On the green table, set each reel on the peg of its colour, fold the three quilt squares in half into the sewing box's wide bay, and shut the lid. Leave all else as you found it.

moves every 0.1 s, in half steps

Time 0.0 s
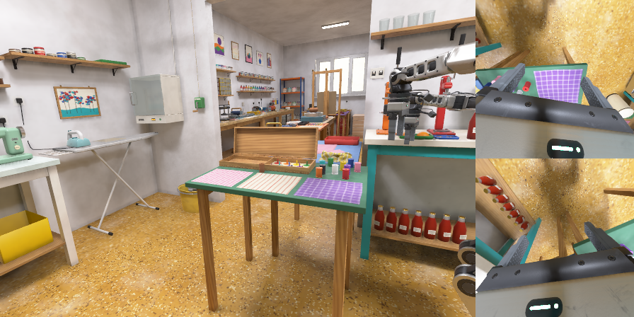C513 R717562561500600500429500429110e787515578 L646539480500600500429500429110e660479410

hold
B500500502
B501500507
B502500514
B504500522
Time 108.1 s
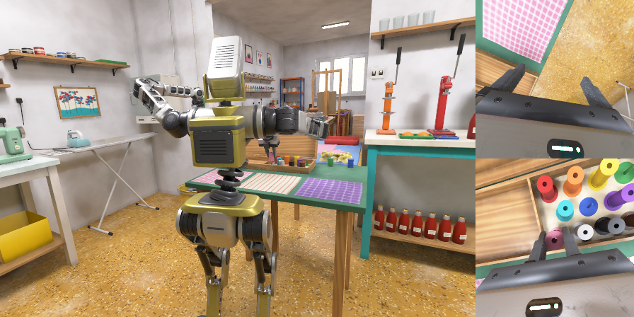C513 R546580598520591537588500452030e590536532 L445540597500600500403500526110e390479550

hold
R499504498
R499506498
R499510498
R499510498
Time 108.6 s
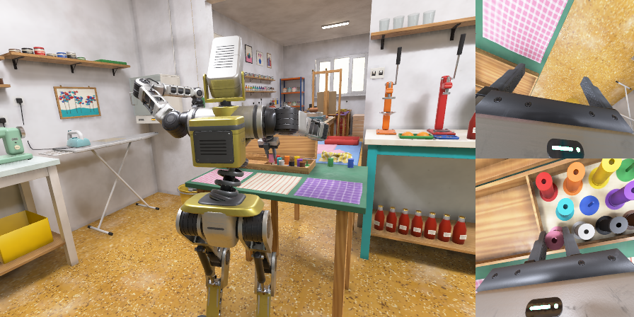C513 R545581598520591537588500452030e590536532 L445540597500600500403500526110e390479551

R499510498502498499500
R500510500
R500510500500500500500
R500510500
R500510500
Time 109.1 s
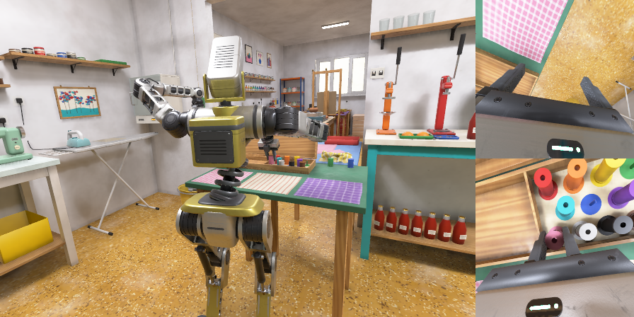C513 R545584598520591537588500453030e590538531 L445540597500600500403500526110e390479551

R500510500
R500510500
R500510500
R500510500
R500510500
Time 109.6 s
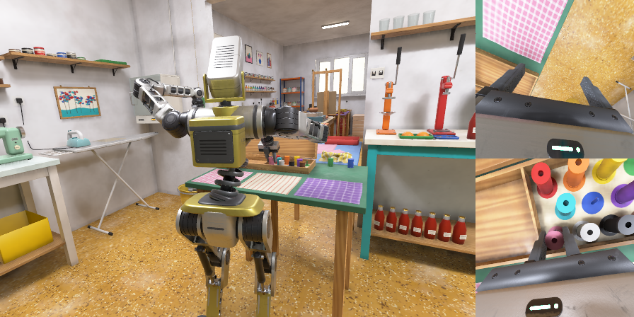C513 R545587598520591537588500453030e590539531 L445540597500600500403500526110e390479551

R500510500
R500510500
R500510500
R500508500
R500506500
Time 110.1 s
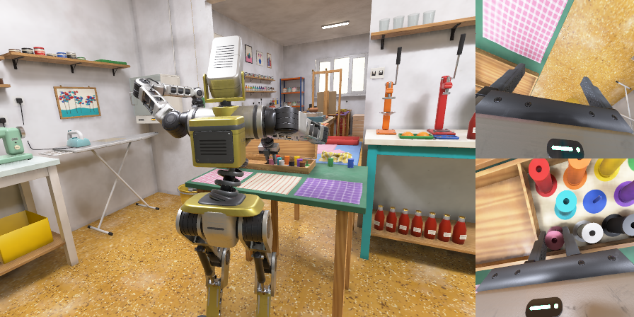C513 R546589598520591537588500453030e590540530 L445540597500600500403500526110e390479551

hold
hold
R500500500
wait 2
R500500500500500500510
R500500500500500500508
hold
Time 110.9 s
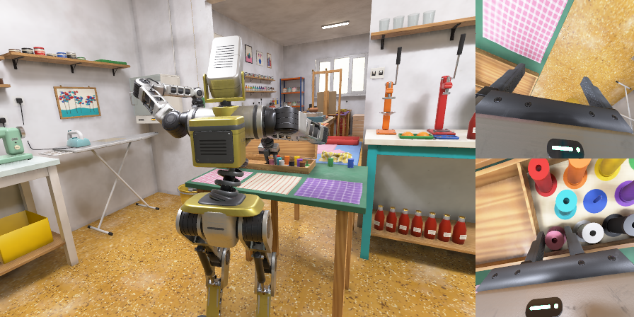C513 R545590598520591537588500453038e589540530 L445540597500600500403500526110e390479550

hold
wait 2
R500488500
R500474500e504480504
R500456500
R504444500
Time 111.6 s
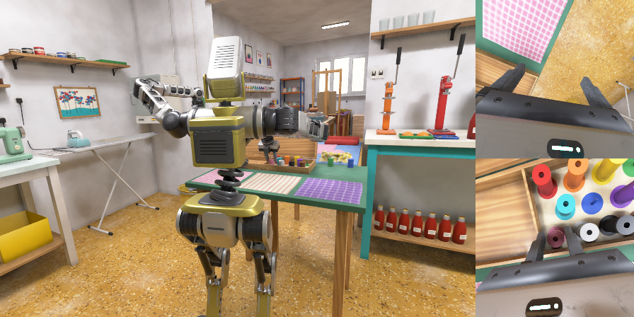C513 R545586598520591537588500453038e590537531 L445540597500600500403500526110e390479550

R530448496500502500500
R556464492500504500500
R576482491500506500500
R582496490500508500500
R584502489500508500500
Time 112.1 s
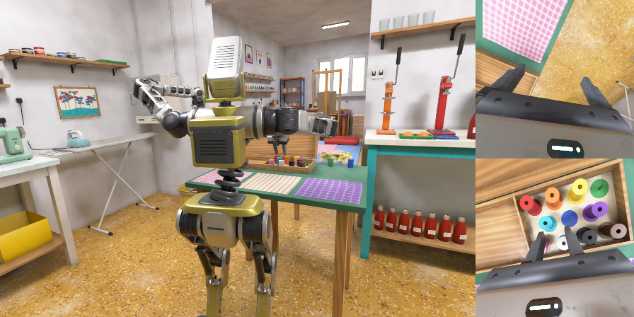C513 R559576596521590537586500450038e599533524 L445539597500600500403500526110e390479550

R587502490500506500503
R587500490500506500500
R587502490500508500500
R587502490500508500500
R587502490500508500500
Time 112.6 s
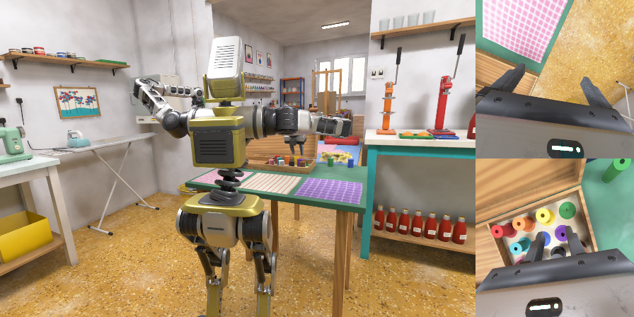C513 R582576593524591535583500444041e607531511 L445540597500600500403500526110e390479550

R586500489500508500500
R586502489500506500500
R587502490500506500500
R587500490500508500503
R584500489500508500500
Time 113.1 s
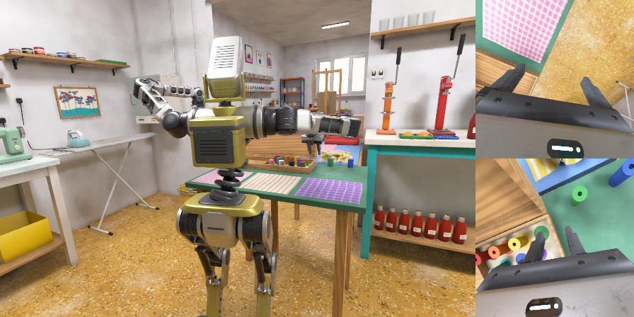C513 R608577590526591533578501438044e612530502 L445540597500600500403500526110e390479550

R584502489499508498500e508488480
R587502490499506498500
R587500490500506500500
R586500489500508500500
R586500489502508499500
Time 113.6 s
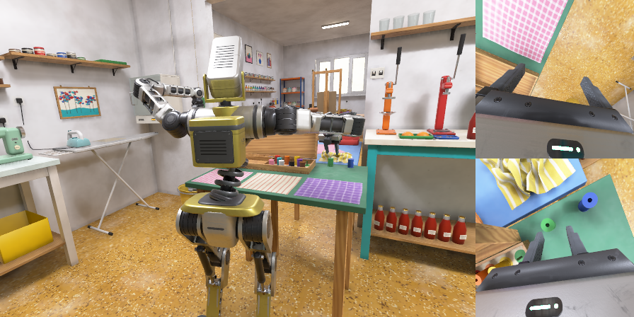C513 R632577588528591531574500433044e613528498 L445539597500600500403500526110e390479550

R585500491502508499500
R585502491500506500503
R576504491500506500500
R565510492500506500500
R540516496499504498500
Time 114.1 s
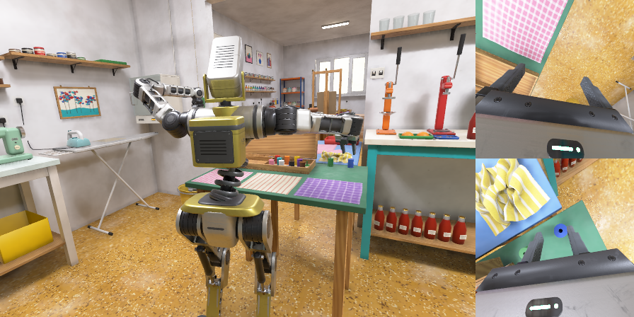C513 R654578585529591529570501428047e612528501 L445539597500600500403500526110e390479550

R515520499
R504514498
hold
hold
hold
R501506502502500499497
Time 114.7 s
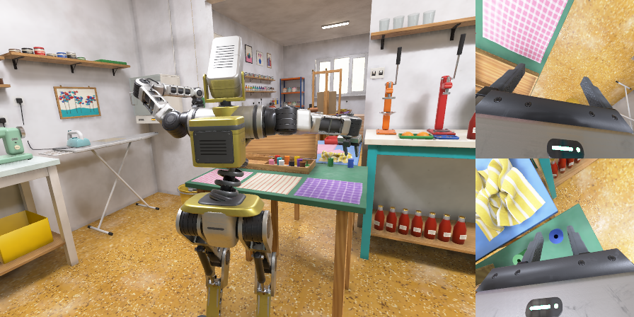C513 R656581585530591529569500428047e612529502 L445540597500600500403500526110e390479550

R501512502502500499496
R500524500
R498532501
R499536503
R500534500
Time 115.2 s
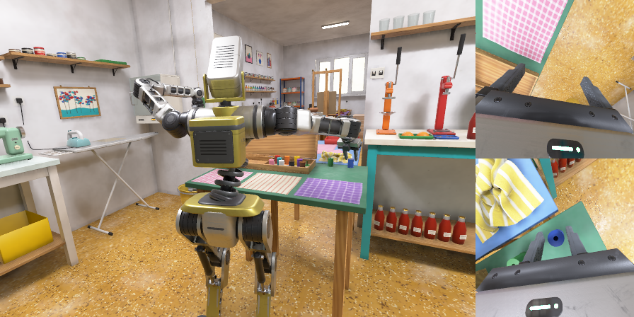C513 R656587585531590530569500428043e611532503 L445540597500600500403500526110e390479550

R502526499
R502516499
R500508500
hold
hold
R500500500500500500483
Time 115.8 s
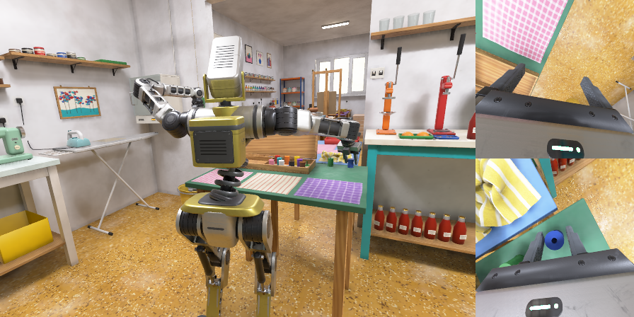C513 R656592585531590530569500428043e611533503 L445540597500600500403500526110e390479550

hold
hold
R500500500
hold
R500500500500500500496
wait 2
R500488500
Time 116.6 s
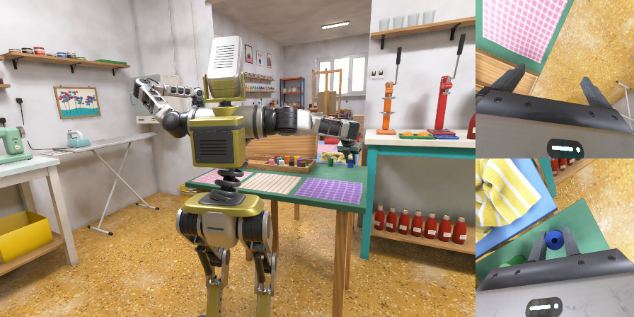C513 R656592585531590530569500428030e611533503 L445540597500600500403500526110e390479550

R500474500
R500454500
R498438501
R487430502
R473432504500498500500
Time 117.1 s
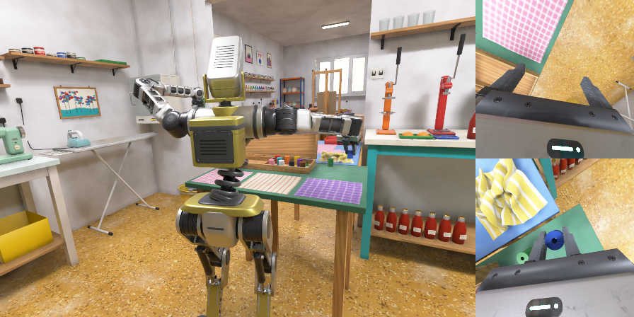C513 R654577585531590530569500428030e612529502 L445540597500600500403500526110e390479550

R448456508500494500500
R426484512500490500500
R416500515498490501500
R414502516498492501500
R413502514500492500500
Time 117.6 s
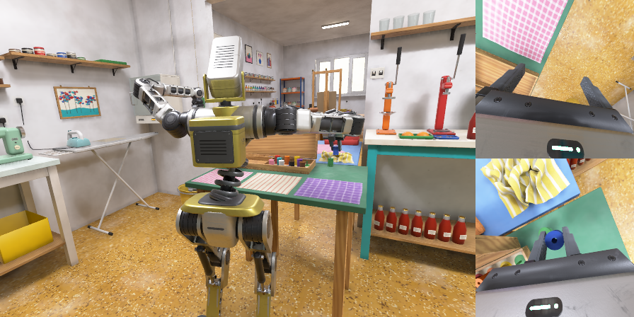C513 R636573589529590532574500433030e613527499 L445540597500600500403500526110e390479550

R415500513500490500500e499496503
R415500513499490503500
R414500516499490503500
R414502516500490500500
R414500516500490500500
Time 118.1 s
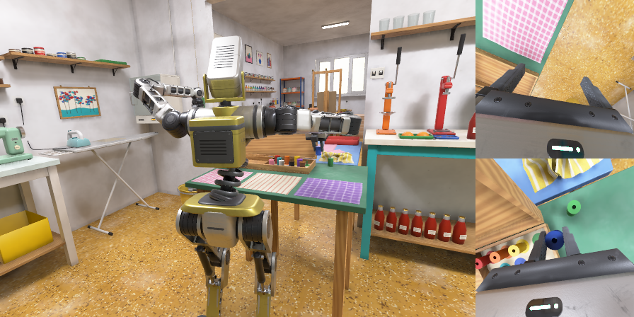C513 R612573592526590534580500440030e612528503 L445540597500600500403500526110e390479550

R416500515500490500500
R415500513500492500500
R413500514498492501500
R414500516498490501500
R416500515500490500500
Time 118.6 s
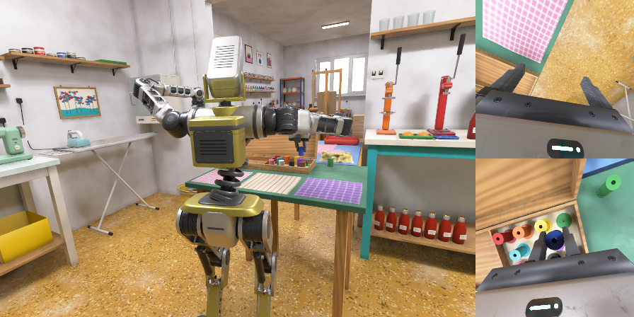C513 R586573597522591536585500448030e607530512 L445540597500600500403500526110e390479550

R417502512500490500500
R429514511500492500500
R446528509501494502500e483506524
R471532505e490508512
R490524503
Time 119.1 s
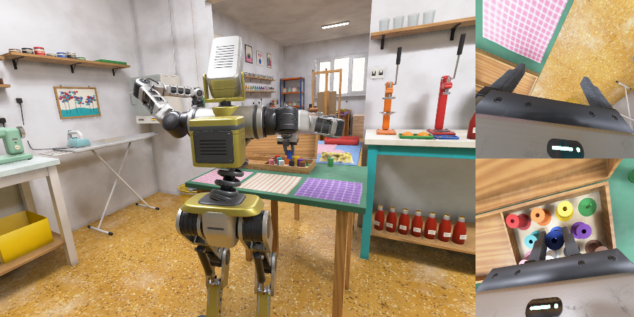C513 R572579599520591537588500453030e602532519 L445539597500600500403500526110e390479550

R498514501500500500500
hold
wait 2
R502502499
hold
R500504500
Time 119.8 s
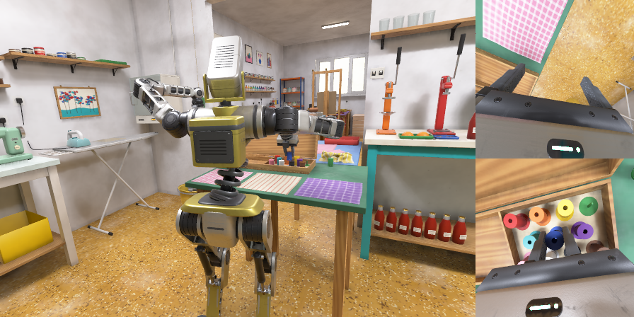C513 R572580599520591537588500453030e602533519 L445540597500600500403500526110e390479551

R500506500
R500508500
R500510500
R500510500
R500510500
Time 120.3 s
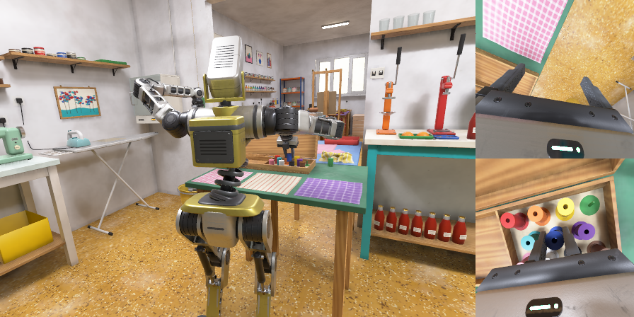C513 R572582599520591537588500453030e602534519 L445540597500600500403500526110e390479551

R500510500
R500510500
R500510500
R499510498
R499510498
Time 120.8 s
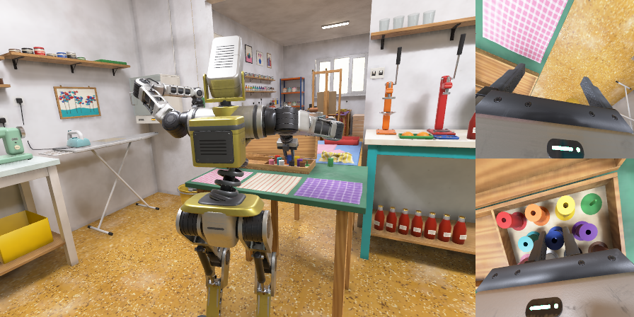C513 R572585599520591537588500453030e602535519 L445540597500600500403500526110e390479551

R500510500
R502510499
R500508500
R500508500
R500510500
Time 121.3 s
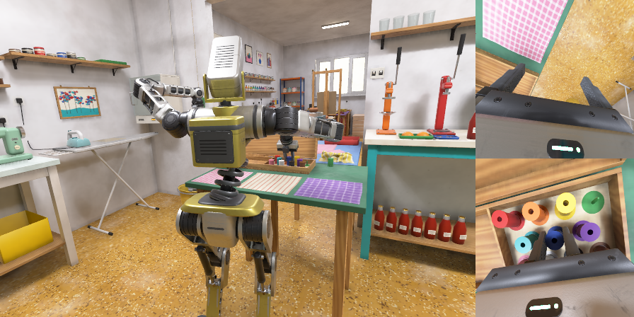C513 R572588599520591537588500453030e601536519 L445540597500600500403500526110e390479551

R500510500
R500510500
R500508500
hold
R500502500
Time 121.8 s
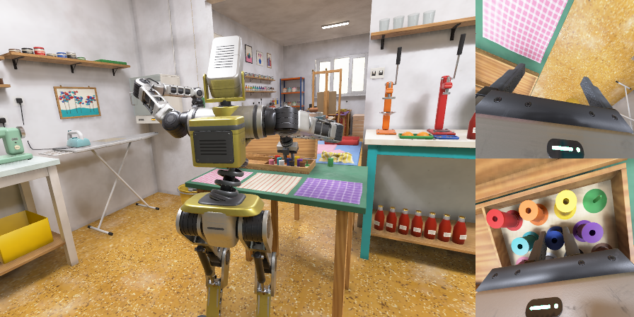C513 R572590599520591537588500453030e601537519 L445540597500600500403500526110e390479551

hold
hold
hold
R500500500500500500510
R500500500500500500508
hold
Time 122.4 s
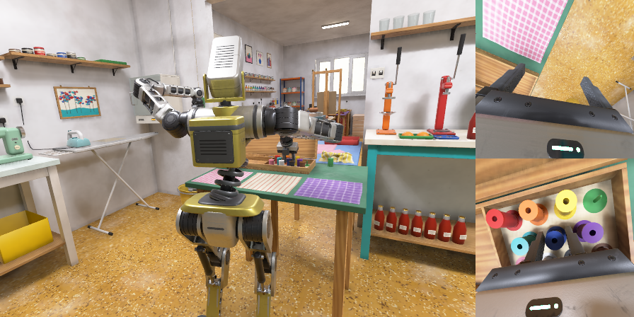C513 R572590599520591537588500453040e601537519 L445540597500600500403500526110e390479551

hold
hold
hold
hold
hold
R500488500
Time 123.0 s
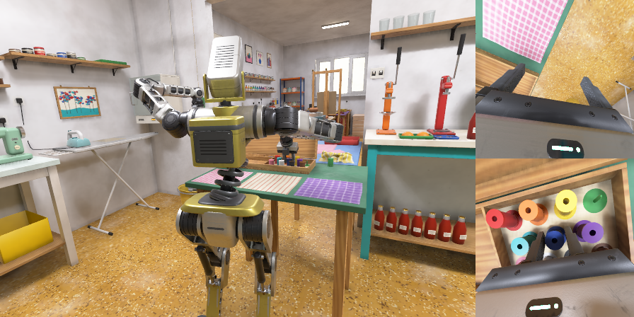C513 R572590599520591537588500453038e601537519 L445540597500600500403500526110e390479551

R500476500
R500456500
R504444500
R524446495
R547462488499500498503
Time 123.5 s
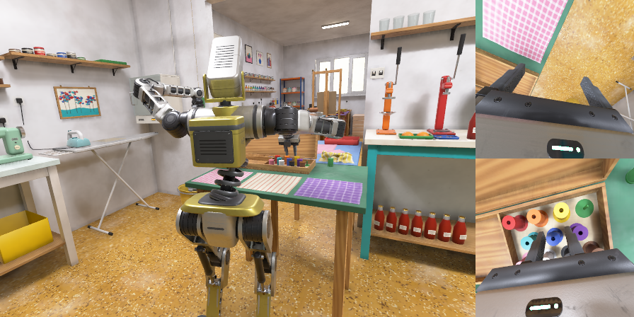C513 R575577598520591537588500453040e603533518 L444540597500600500403500526110e390479551

R567480482
R578496481
R581502480
R581502480
R580502481
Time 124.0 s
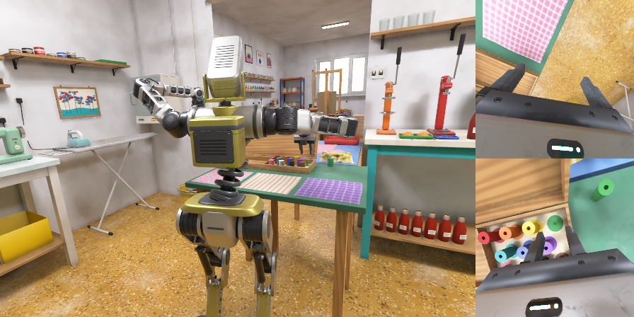C513 R597576593520591537588499453041e610530506 L445539597500600500403500526110e390479551

R580500481500500500503
R581502484
R581504489
R580508500
R580512512e500494504
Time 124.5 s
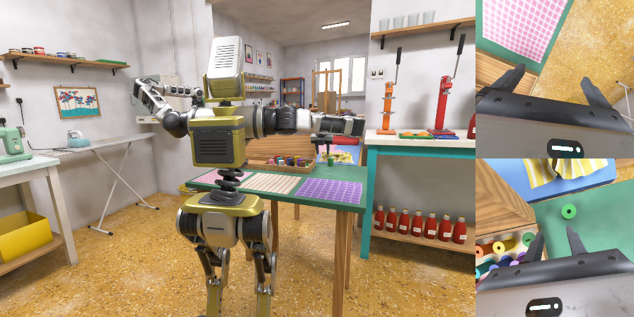C513 R619578590520591537588500453044e613529498 L445540597500600500403500526110e390479550

R568514524
R557514530
R540512522
R525508514
R511502508
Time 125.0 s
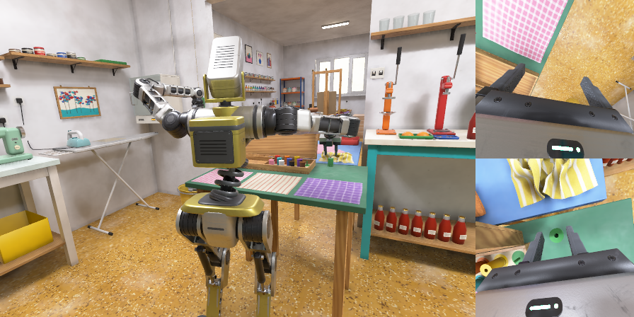C513 R631581596520591537588500453044e611529504 L445539597500600500403500526110e390479550

R504500503
hold
hold
R500504500
R501510502
R501516502
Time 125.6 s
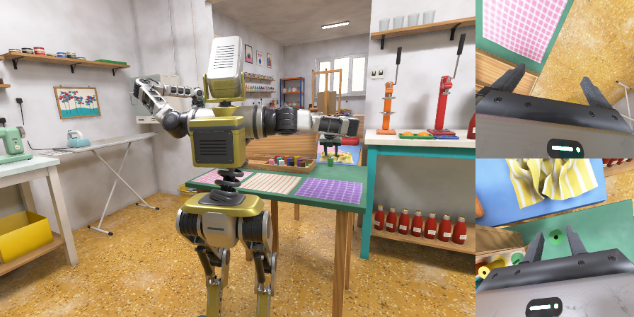C513 R631582596521591537588499453044e611530504 L445540597500600500403500526110e390479550

R500522500501500502500
R500528500
R500530500
R500530500
R500526500
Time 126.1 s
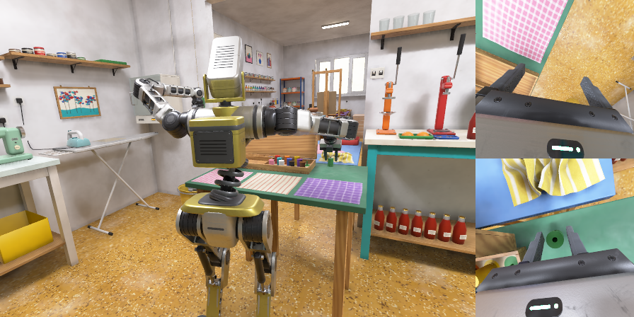C513 R631589597520591537588500453044e610532505 L445540597500600500403500526110e390479550

R500520500
R500512500
hold
hold
R500500500500500500482
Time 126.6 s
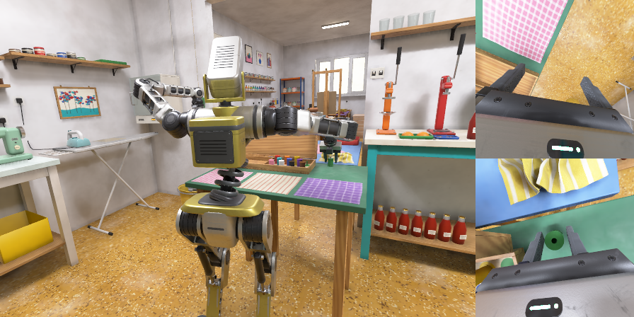C513 R631592597520591537588500453042e610534505 L445540597500600500403500526110e390479550

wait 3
R500500500500500500494
hold
hold
R499492498
R499480498
R498464496
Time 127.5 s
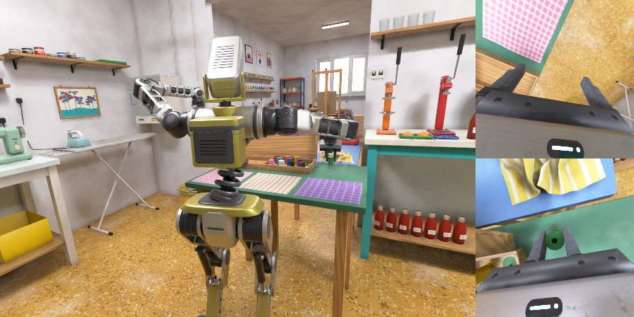C513 R631590596520591537588500453031e610533505 L445540597500600500403500526110e390479550

R496450496
R489442492
R481442489
R464456482
R447470479
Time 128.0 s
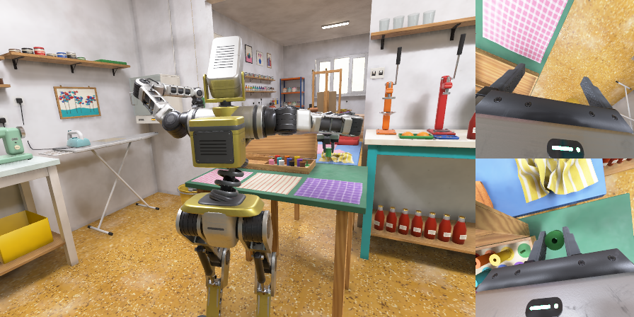C513 R625575593520590538588500452031e612528501 L445540597500600500403500526110e390479550

R439484486
R436492496498500501500
R435498512
R436500525
R440500532
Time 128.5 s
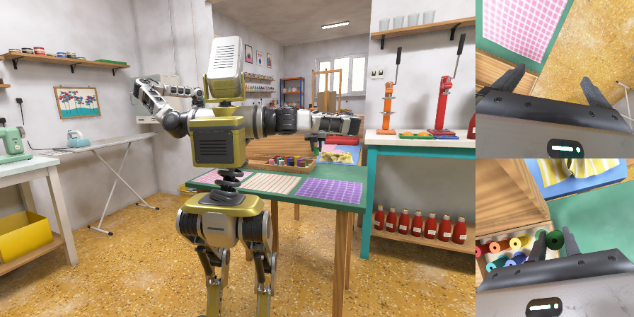C513 R609574594520591537588500452031e611528503 L445540597500600500403500526110e390479550

R443504533
R453514528
R465526520
R481528512
R495522503
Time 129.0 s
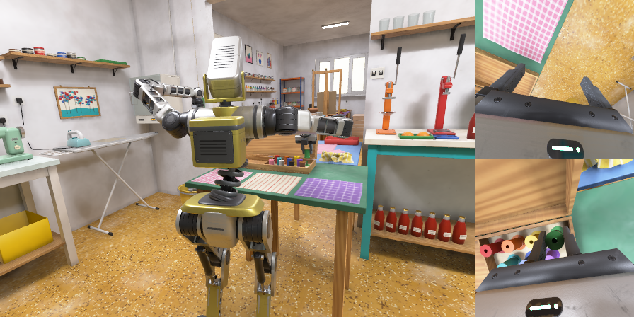C513 R598578601520591537588500452031e607531511 L445540597500600500403500526110e390479550

R500512500
hold
R500500500
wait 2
R500502500
hold
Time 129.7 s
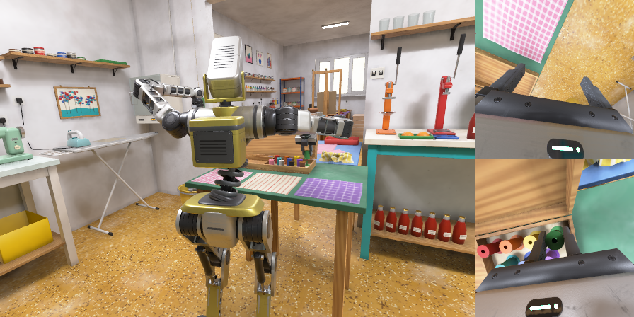C513 R598580600520591537588500453031e607532511 L445540597500600500403500526110e390479550

R500504500
R500508500
R500510500499498498500
R500510500
R500510500
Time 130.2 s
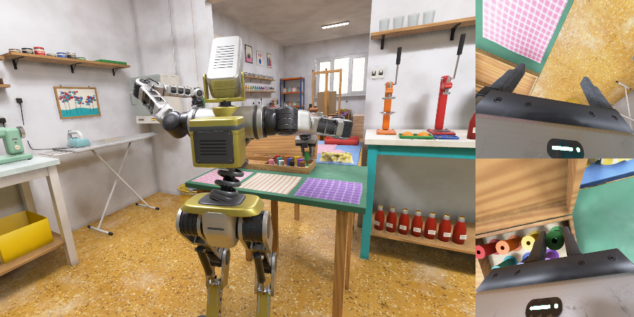C513 R598582601520591537588499453031e607532511 L445540597500600500403500526110e390479550

R500510500
R500510500e501498497
R500510500e500498500
R500508500e500500500
R500510500
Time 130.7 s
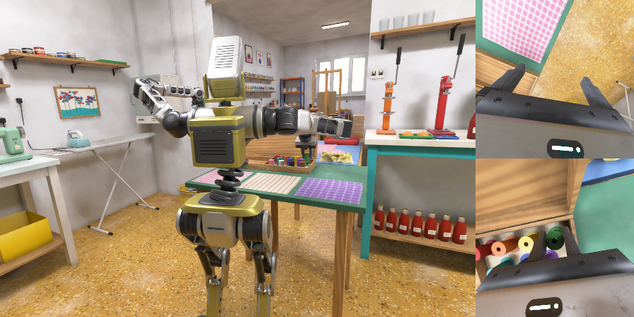C513 R598585600520591537588499453031e607533511 L445540597500600500403500526110e390479550

R500510500
R500510500
R500510500
R500510500
R500510500
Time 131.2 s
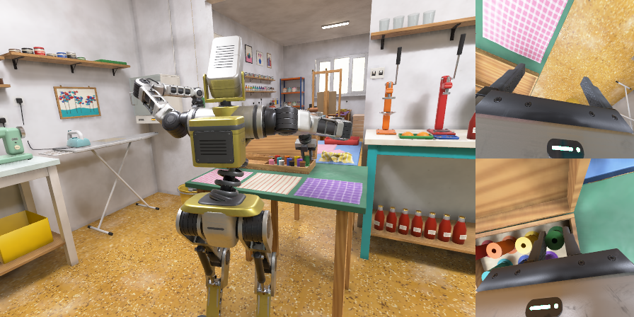C513 R598588601520591537588499453031e607534511 L445540597500600500403500526110e390479550

R500508500
R502508499
R502508499
R500506500
R500504500
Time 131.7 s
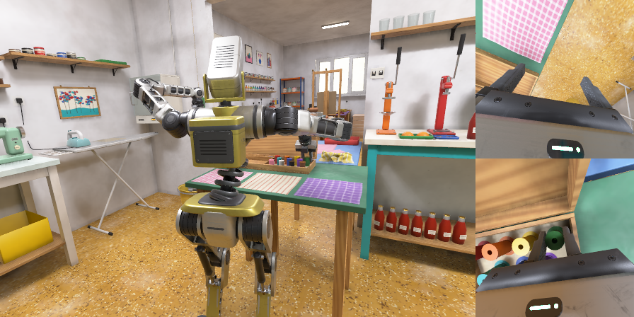C513 R598590600520591537588499453031e607534511 L445539597500600500403500526110e390479550

hold
hold
hold
R500500500500500500510
R500500500500500500507
hold
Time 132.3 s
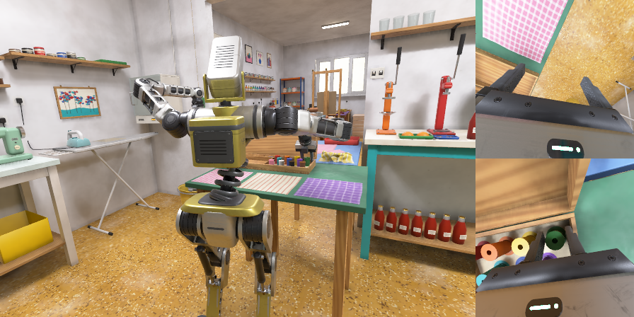C513 R598590600520591537588499453038e607535511 L445540597500600500403500526110e390479550

hold
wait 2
R500496500 L500496500
R500482500e500480500 L500482500e500482500
R500464500e500462500 L500464500e500464500
R500452500e500454500 L500454500e500456500
